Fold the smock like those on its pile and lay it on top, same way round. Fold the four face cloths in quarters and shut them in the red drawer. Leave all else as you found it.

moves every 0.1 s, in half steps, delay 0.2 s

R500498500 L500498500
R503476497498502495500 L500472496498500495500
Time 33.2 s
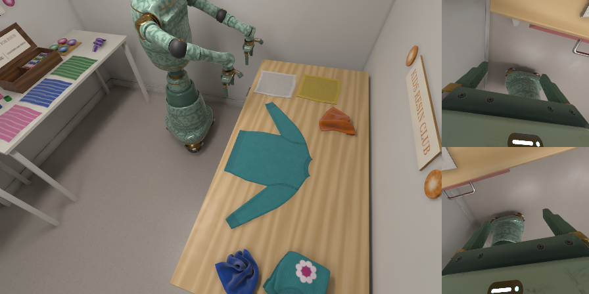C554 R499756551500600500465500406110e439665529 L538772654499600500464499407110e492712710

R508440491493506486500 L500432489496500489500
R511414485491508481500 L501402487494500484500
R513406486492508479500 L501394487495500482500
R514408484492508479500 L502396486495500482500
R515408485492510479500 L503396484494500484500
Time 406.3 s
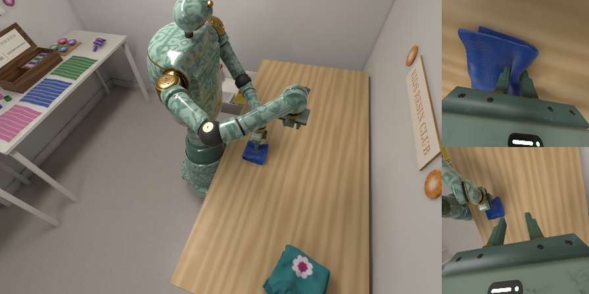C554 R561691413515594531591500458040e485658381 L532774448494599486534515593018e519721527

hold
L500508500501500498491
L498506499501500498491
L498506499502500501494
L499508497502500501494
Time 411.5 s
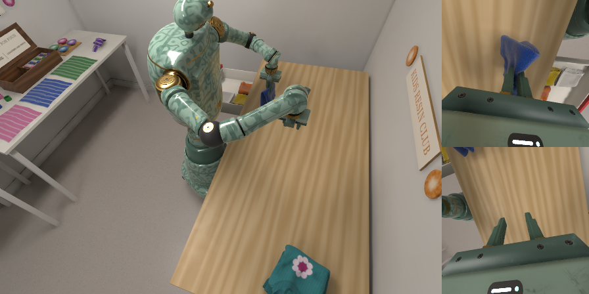C554 R561691413515594531591500458040e485658380 L558743530499600497411501545008e534701599

L492500577503466499500
L492498577504464500500
L494498578504464500500e460450557
L494500578503466499500
L492500577503466499500
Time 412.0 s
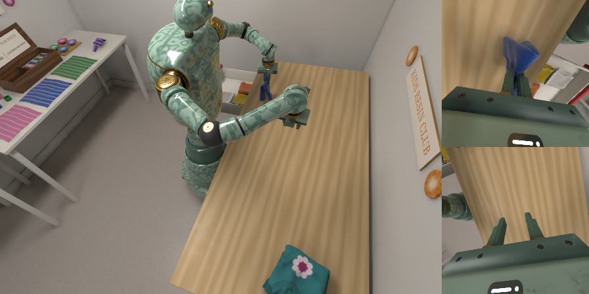C554 R561691413515594531591500458040e485658381 L556743548501600499402501517008e525691615

L492498577503466499500
L492498577504466500500
L495498576504466500500
L495498576503464499500
L492498577503464499500
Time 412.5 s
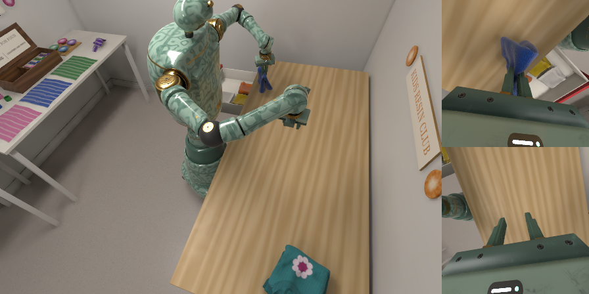C554 R561691413515594531591500458040e485658381 L554743569501600502401501487008e516670628

L491498575503466499500
L480498566501466498500
L466500557502468496500
L460502552502470496500
L459502550502470496500
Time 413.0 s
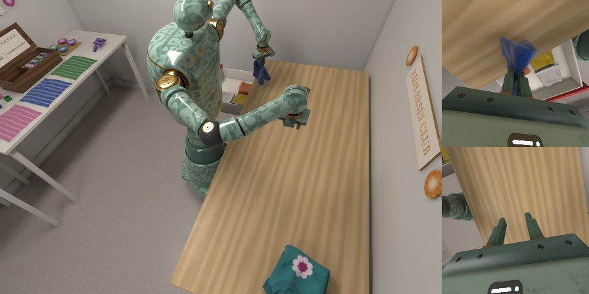C554 R561691413515594531591500458040e485658381 L552743589501600505410503457008e514642627

L459502548502468496500
L459504550502468496500
L459504550502470496500
L459502550503470497500
L459502550503470499500
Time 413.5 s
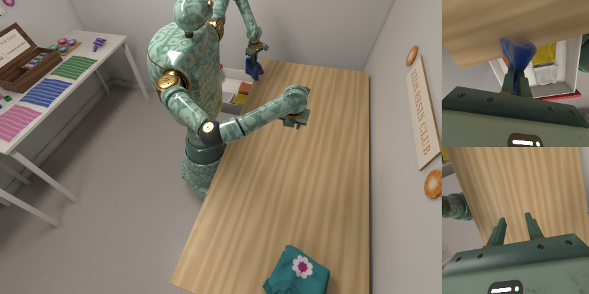C554 R561691413515594531591500458040e485658381 L542744602503600507425507434008e508629625

L460502550501470498500
L460502550502470496500
L459504548503470497500
L456512540501478498500
L454520535501484498500
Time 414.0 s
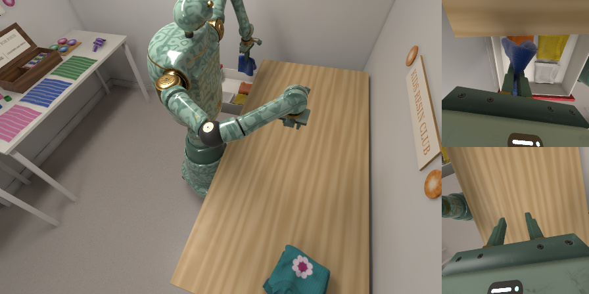C554 R561691413515594531591500458040e485658381 L531745616504599509445510417008e503624624

L454524530501488498500
L455524528500490500500
L453524527500490500500
L452524529501488498500
L454524530499488497500
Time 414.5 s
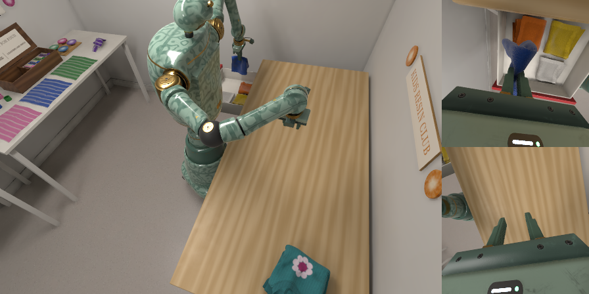C554 R561691413515594531591500458040e485658381 L519751625504599511457511410008e497626627

L458522527498488499500
L473514517
hold
hold
hold
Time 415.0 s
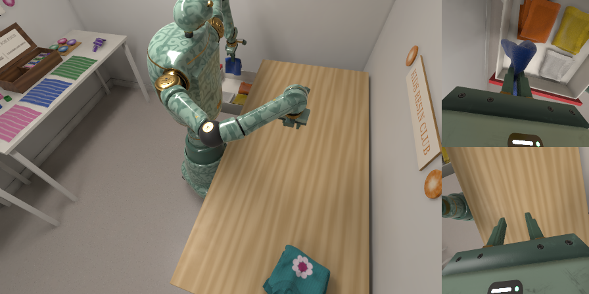C554 R561691413515594531591500458040e485658381 L509756632504599510465511407008e491630630

hold
hold
hold
hold
hold
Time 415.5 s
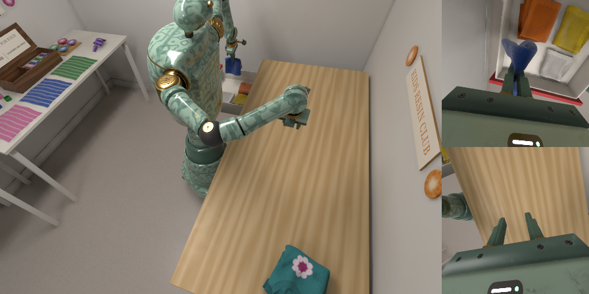C554 R561691413515594531591500458040e485658381 L509756632504599510465511407008e491630630

hold
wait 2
L491526511503498499500
L481552524505498498500
L478562530508498497500
L478558530508498497500
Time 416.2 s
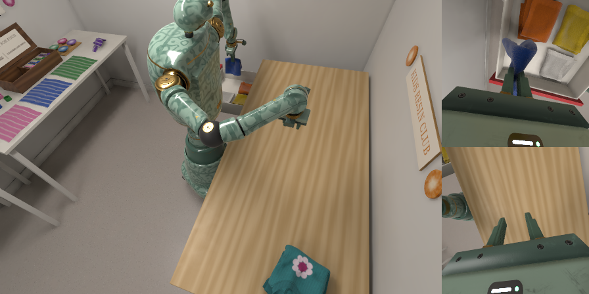C554 R561691413515594531591500458040e485658381 L508758633504599511465512407008e491633631

L489548526508498497500
L498536525510500498500
L503532528511500496500
L503530528511498496500
L503530528511498496500
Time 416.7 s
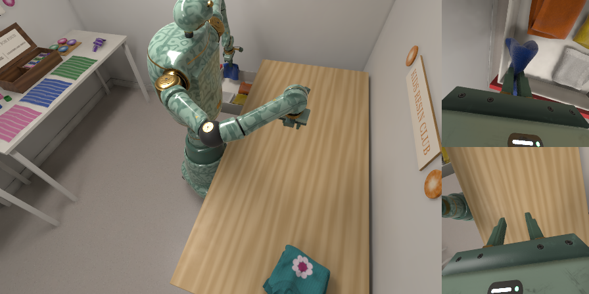C554 R561691413515594531591500458040e485658381 L505773640507598518466519408008e487647635

L504530526510500498500e510534502
L501532513512500499500e545532498
L498532499512500497500e578532491
L494526484511498496500e573530488
L491520476
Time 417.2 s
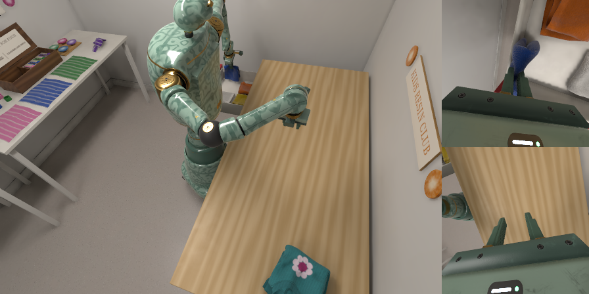C554 R561691413515594531591500458040e485658381 L506782647510596528466529411008e496658635

L489516475505500498500
L490514478505500498500
L491514476507500499500
L492516474507500499500
L490518474507500499500
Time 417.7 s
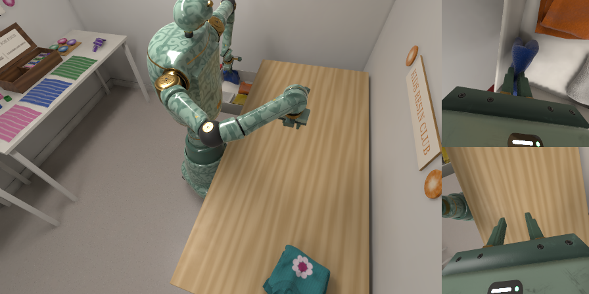C554 R561691413515594531591500458040e485658381 L504788641512594532467535412008e507665632

L490520474508500497500e522540485
L490520474508500497500e516538488
L487518475507500499500
L492520473506500496500
L490520472508500497500e508540486
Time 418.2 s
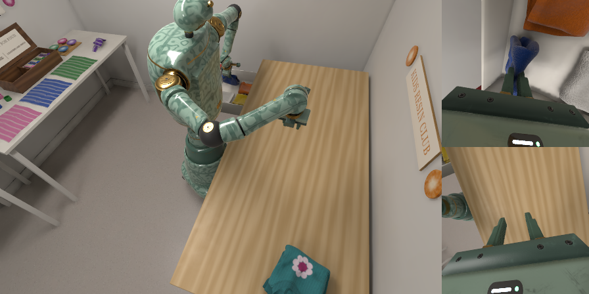C554 R561691413515594531591500458040e485658381 L501792634514592537468540414008e513673629

L490520474507500499500e501538487
L489520475505500498500e499536488
L493522477506500496500e499538487
L493520477508500497500
L491520476507500499500
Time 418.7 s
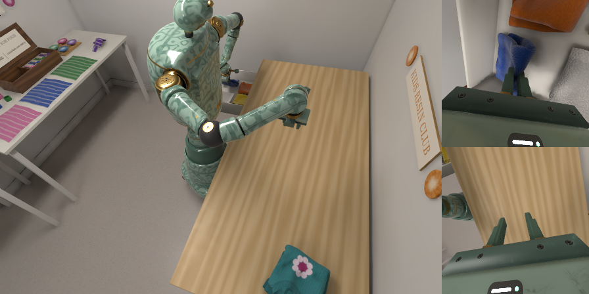C554 R561691413515594531591500458040e485658381 L498798626515590541469544416008e515683625

L491520476505500498500
L491522476505500498500
L493520477505500498500
L494512484
L498502495503500499500
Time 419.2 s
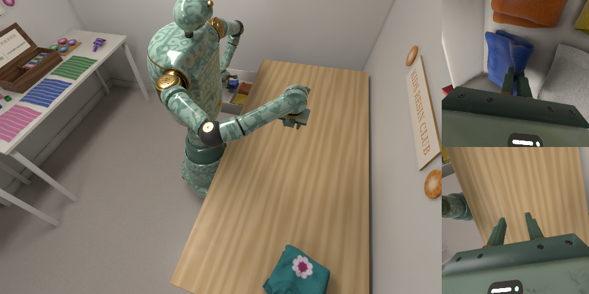C554 R561691413515594531591500458040e485658381 L496804620517587545470549418008e515693620

hold
hold
hold
hold
L500504500500500500510
L501506498500502500517
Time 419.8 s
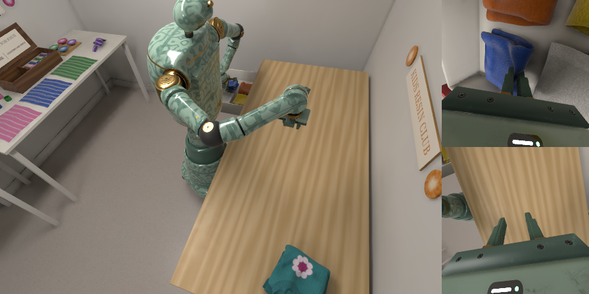C554 R561691413515594531591500458040e485658381 L495805618517587547470550419008e515696619

L497498492
L495488487500500500504
L492478483
L493474482
L493472482
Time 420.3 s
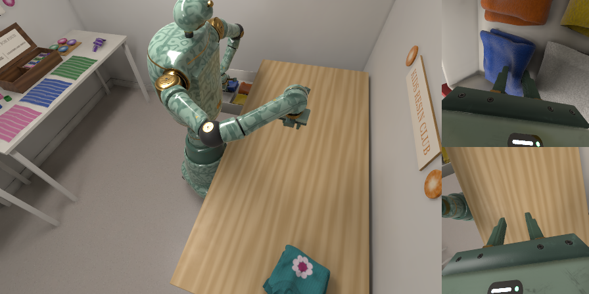C554 R561691413515594531591500458040e485658381 L495804616517587546469550419029e515696619

L493472482
L492472483
L495468487
L498456495494504504500
L500444504487510510500
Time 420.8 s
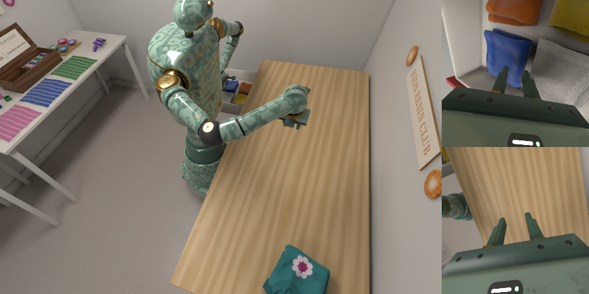C554 R561691413515594531591500458040e485658381 L493797611517587546469550419029e514693621

L500438509484512512500
L500438511484512512500
L497446507484518511500
L493456506485524509497
L490462507486528507500
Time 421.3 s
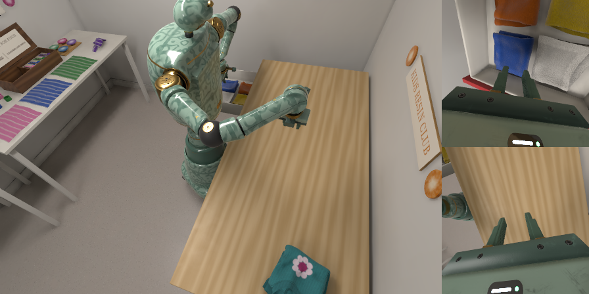C554 R561691413515594531591500458040e485658381 L493782613513593535458537417029e511675629

L490462507488528508500
L490460507488526508500
L493462506488524508500
L496476505491516505500
hold
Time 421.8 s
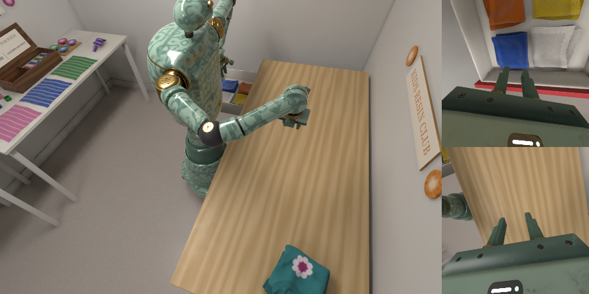C554 R561691413515594531591500458040e485658381 L491770615512597519434522428026e503652633

hold
hold
hold
L484504506500514496500
L473506512500526491500
L468504514498532490500
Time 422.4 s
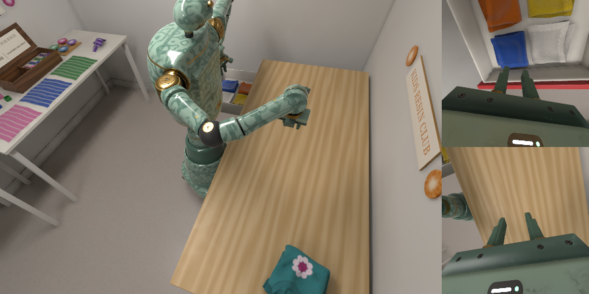C554 R561691413515594531591500458040e485658381 L491769615512598517432520430026e503650633

L467504512500532491500
L467504512500532489500e517542496
L468504512499534488500
L467504512498534490500
L469504511500532491500
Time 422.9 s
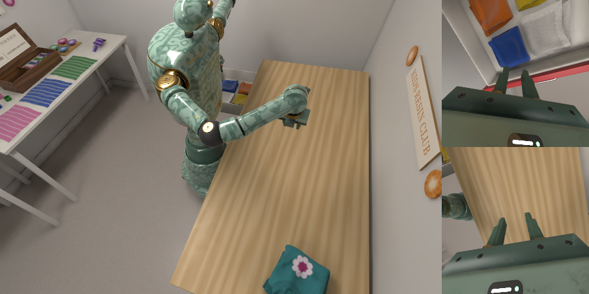C554 R561691413515594531591500458040e485658381 L483771618524596511417527450026e505658633

L467506510500532489500
L467506512500532489500e490548498
L467504512498532490500e483540499
L464504513500532489500
L464512508500530485500
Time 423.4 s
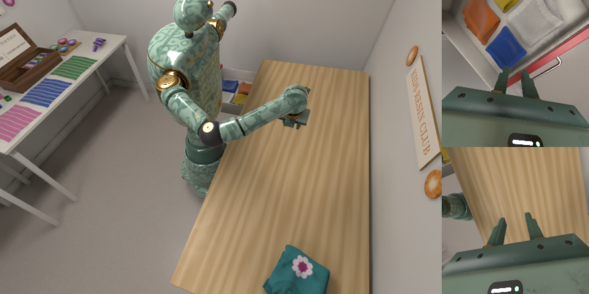C554 R561691413515594531591500458040e485658381 L474772621536593501409535477026e505670632

L463518506502528481500
L461520505503528479500
L458522506503526477500
L458522506503526477500
L459520504503526479500
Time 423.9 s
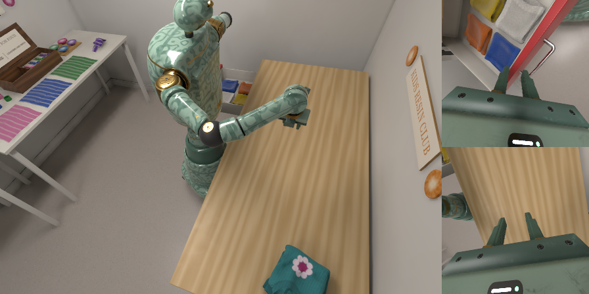C554 R561691413515594531591500458040e485658381 L464775623548587490412548502026e497685631

L459520504503526479500
L462524503503524479500
L477540499501516483500
L495556496499508487500
L507566494499502488500
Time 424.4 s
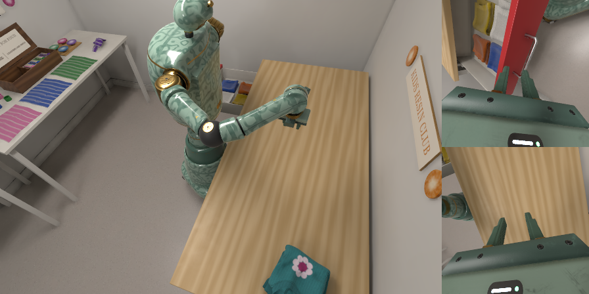C554 R561691413515594531591500458040e485658381 L453781624561576478427565522026e479698626

L507564494500502491500
L503540497
L501514498501500498500
hold
hold
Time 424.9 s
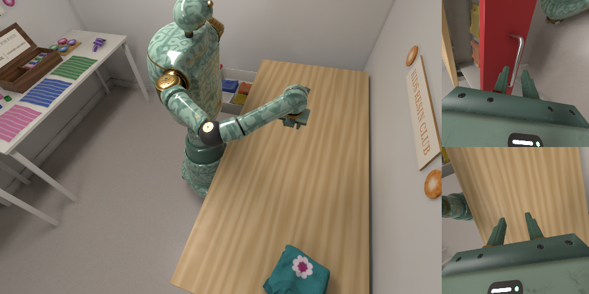C554 R561691413515594531591500458040e485658381 L453795622567570474435572524026e466709617

L509506500
L517514496502500501497
L519518495
L520518494499500502496
L518516495
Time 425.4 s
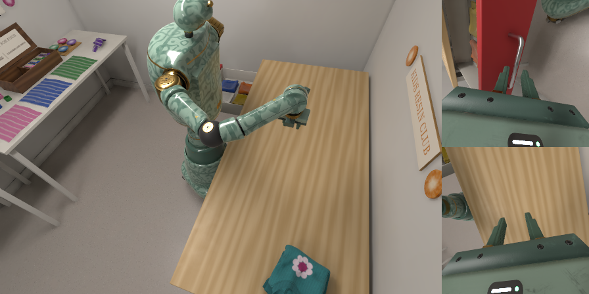C554 R561691413515594531591500458040e485658381 L454797622567570475435572525023e467709616

L515514496
L508510497
hold
L500500500
L500498500502500501480
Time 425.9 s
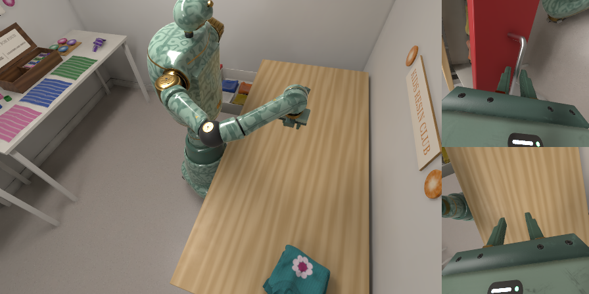C554 R561691413515594531591500458040e485658381 L459801621567570475434571524019e470711615

hold
hold
L500500500501500498500
hold
hold
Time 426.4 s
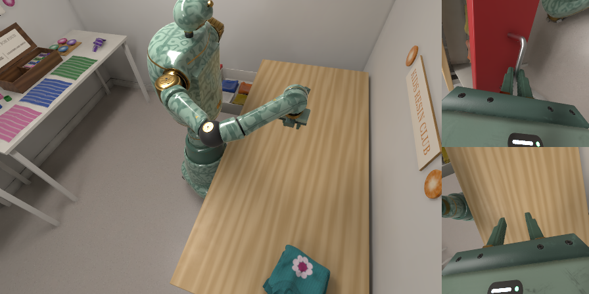C554 R561691413515594531591500458040e485658381 L459801621566571475434571524009e470711616

L505500498501502498500
L513500495e515504500
L524500491e527504503
L537500486
L552500481
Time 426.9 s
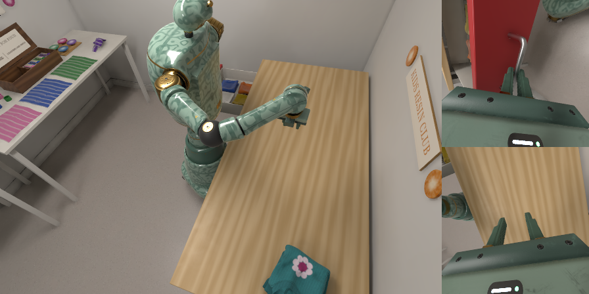C554 R561691413515594531591499458040e485658381 L459801620567570476434571524009e471711616

L560498478
L568498475
L573498473
L578498471
L581498470
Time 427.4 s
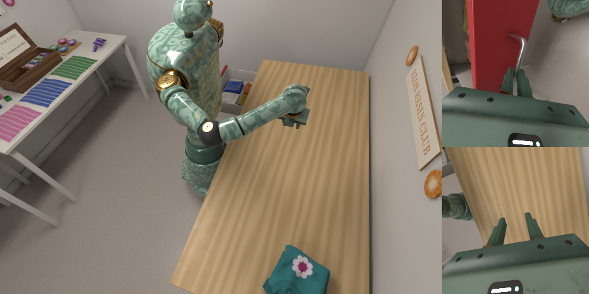C554 R561691413515594531591499458040e485658381 L470801616566571476433570524010e482709618

L581498470e554488502
L581498470e553488499
L581498470
L583498471
L583498469
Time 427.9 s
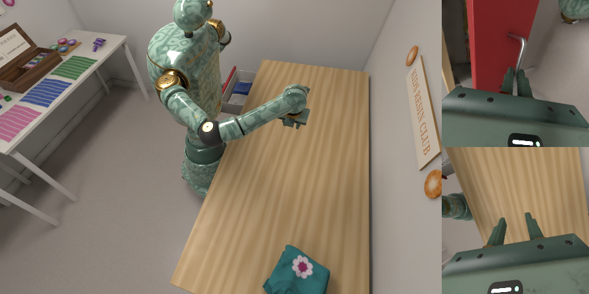C554 R561691413515594531591499458040e485658381 L489801609566572476433570524009e498704620

L583498469
L581498470
L578498471
L576498472
L571500472
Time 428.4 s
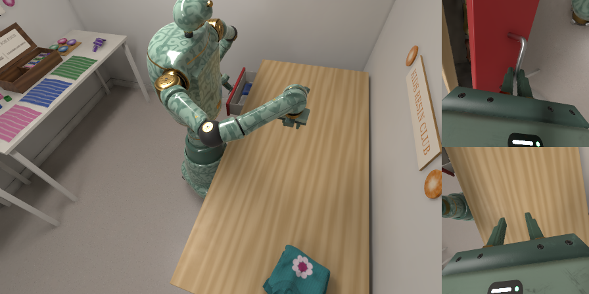C554 R561691413515594531591499458040e485658381 L505801604566571476433570524009e505700621

L568500475
L563500475
L561500476
L555500478
L550500480
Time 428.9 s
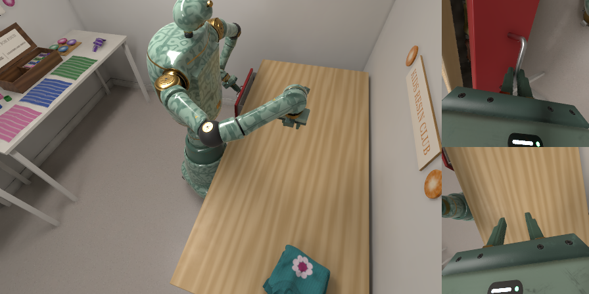C554 R561691413515594531591499458040e485658381 L519801599566571475433570524009e511696621

L545500482
L540500483
L535500485
L529500489
hold
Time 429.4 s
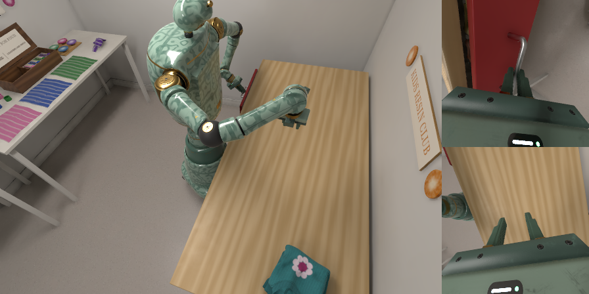C554 R561691413515594531591500458040e485658381 L527801596566571475433570524009e514694621

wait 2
L517500492
L519500491
L524500491
L525500489
L525500489
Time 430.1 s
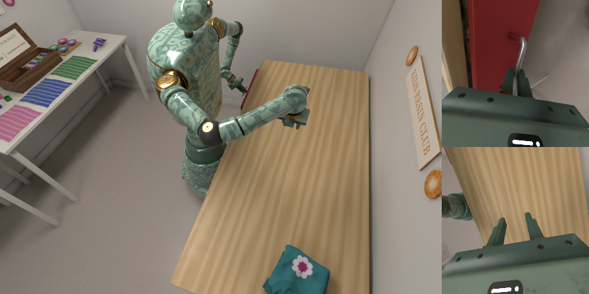C554 R561691413515594531591499458040e485658381 L528801595566571475433570524009e514694621

L525500489
L525500489
L525500489
L525500489
L525500489
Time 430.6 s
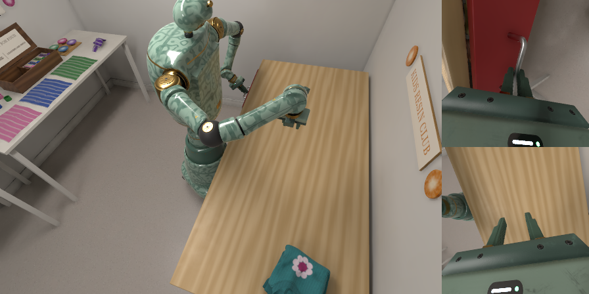C554 R561691413515594531591499458040e485658381 L530801594566571475433570524009e515693620

L525500489
L525500489
L525500489
L525500489
L525500489
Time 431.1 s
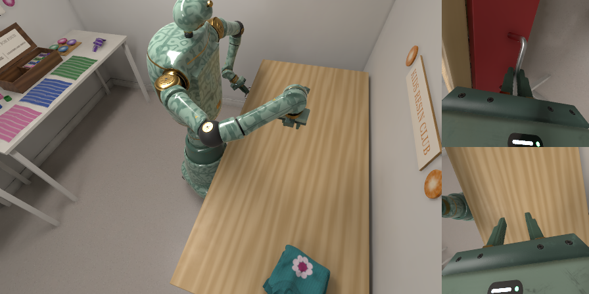C554 R561691413515594531591500458040e485658381 L533801594566571475433570524009e516693620

L525500489
L525500489
L527500488
L530500487
hold
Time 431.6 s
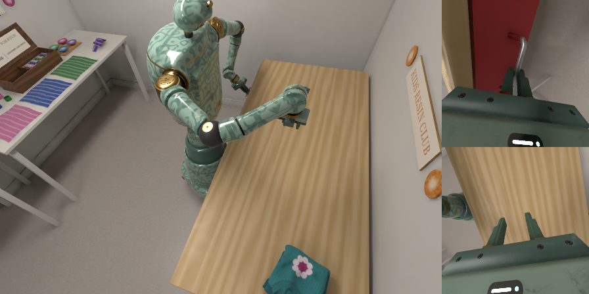C554 R561691413515594531591499458040e485658381 L534801593566571475433570524009e516693620

L503500499500500500500
L503500499500500496500
hold
L506500496501502498500
hold
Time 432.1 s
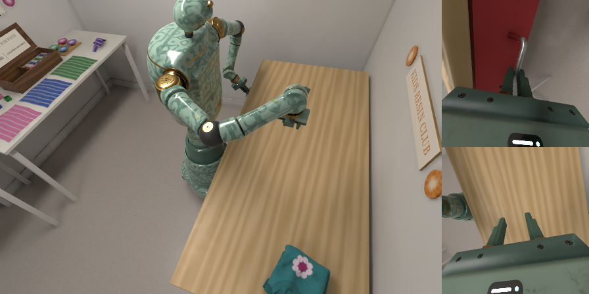C554 R561691413515594531590500457040e485658380 L534801593566571475433571524009e516693620

hold
L500500500500500500500
hold
hold
hold
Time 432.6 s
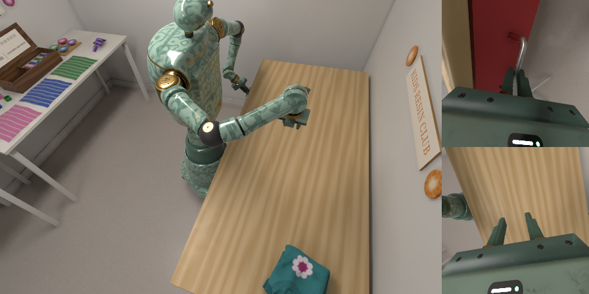C554 R561691413515594531591500458040e485658380 L534801593566571475433570524009e516693620

L500500500500500500516
hold
hold
L485480504502502496500
L462456512502502496517
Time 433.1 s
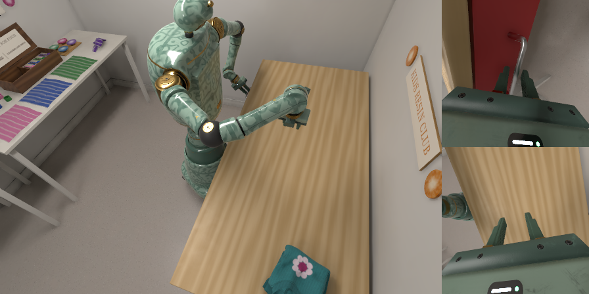C554 R561691413515594531591500458040e485658381 L534801593566571475433570524025e516693620

L447436521503502503500
L443426525505500513517
L443422525506500520500
L443420525507502523510
L455422524511500520500
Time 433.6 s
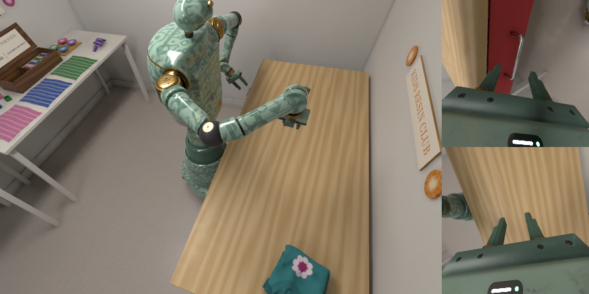C554 R561691413515594531591500458040e485658381 L523787598562575478430566527059e512682627

L471426522516500518510
L482430521518500514500
L485432520518500514500
L490452513513500510500
L495480507
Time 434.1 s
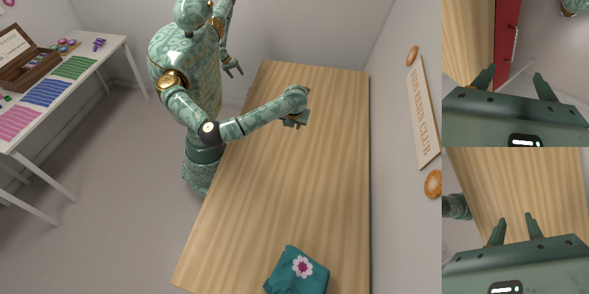C554 R561691413515594531591500458040e485658381 L514768604548587489420549535079e504655633

L499498502
hold
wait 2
L500498500
L501498498
hold
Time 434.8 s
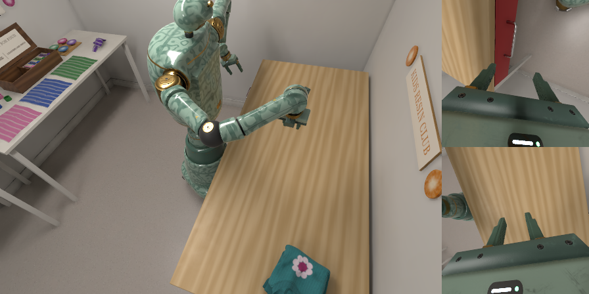C554 R561691413515594531591500458040e485658381 L513764605545589492419545537079e502647633

hold
L500500500
hold
hold
hold
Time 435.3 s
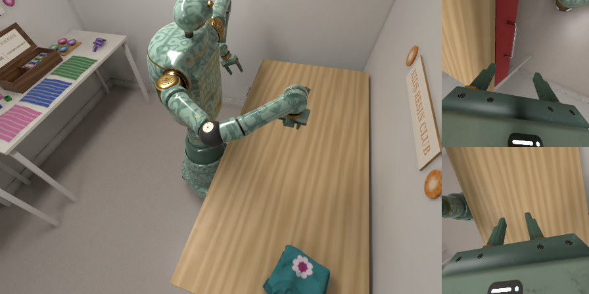C554 R561691413515594531591500458040e485658381 L514763605545589492419545537079e502647633

hold
hold
hold
hold
hold
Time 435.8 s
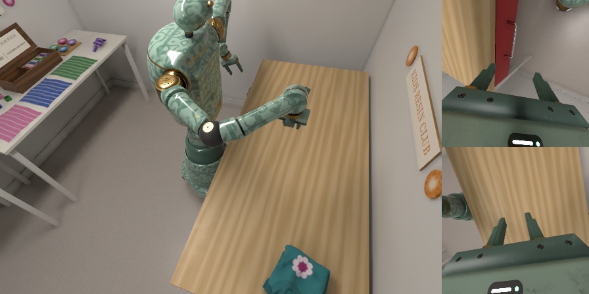C554 R561691413515594531591500458040e485658381 L514764605545589492419545537079e502647633

done
